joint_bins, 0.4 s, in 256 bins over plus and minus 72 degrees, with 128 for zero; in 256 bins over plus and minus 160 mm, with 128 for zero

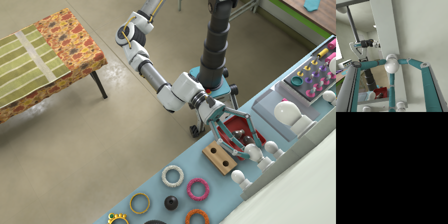R joints 39 56 -36 85 -80 8 -87, 796 -302 459, 94 34 -1, 25 -72 -65, 37, tips 0 -25 199, 22 13 199, -21 13 199. Torso joints 479. Base. Camera 973 -588 1194, -46 12 -88, 32 95 -4

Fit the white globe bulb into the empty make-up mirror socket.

128 127 128 127 128 129 127 33 128 128 128 128 128 128 128 128 128 128 128 128 128
